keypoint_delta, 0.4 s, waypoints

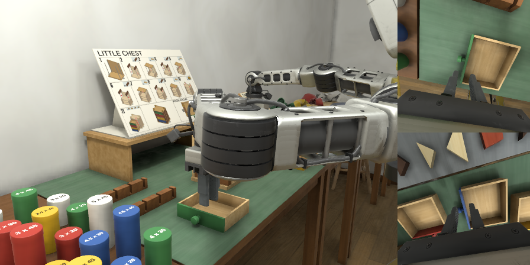R 223 309 1321, 0 100 0, 78 0 -63, 26. L 22 310 675, 0 100 0, 59 0 81, 26. Base. Camera 383, 0 23 97, 100 0 0

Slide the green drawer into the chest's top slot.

R500500500500499501500499501 L501553500 B500500500
